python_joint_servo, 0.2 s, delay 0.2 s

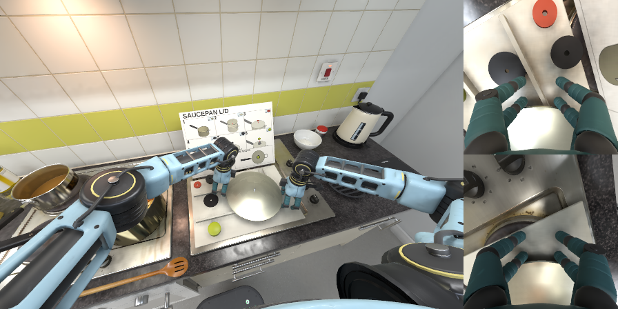R joints 37 76 -59 117 -110 77 67, 380 -327 41, 0 0 -100, -90 44 0, 44, tips 19 -30 131, 19 30 131, -19 30 131, -19 -30 131. L joints 81 -14 -106 46 -91 78 36, 502 -77 51, 3 10 -99, 90 -44 -1, 43, tips 19 30 131, 19 -30 131, -19 -30 131, -19 30 131. Torso joints 818. Base. Camera 132 -24 618, 68 -18 -71, -26 -97 0
right.servo_j([0.646, 1.327, -1.031, 2.050, -1.921, 1.341, 1.161])
right.gripper.move(0.044)
right.move_thumb(0.019, -0.030, 0.131)
right.move_index(0.019, 0.030, 0.131)
right.move_middle(-0.019, 0.030, 0.131)
right.move_ring(-0.019, -0.030, 0.131)
left.servo_j([1.413, -0.239, -1.857, 0.811, -1.593, 1.354, 0.629])
left.gripper.move(0.043)
left.move_thumb(0.019, 0.030, 0.131)
left.move_index(0.019, -0.030, 0.131)
left.move_middle(-0.019, -0.030, 0.131)
left.move_ring(-0.019, 0.030, 0.131)
torso.move(0.818)
base.move(0.000, 0.000, 0.000)

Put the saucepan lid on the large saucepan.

right.servo_j([0.656, 1.289, -1.032, 2.040, -1.936, 1.364, 1.178])
left.servo_j([1.408, -0.267, -1.856, 0.787, -1.593, 1.358, 0.633])
left.gripper.move(0.044)
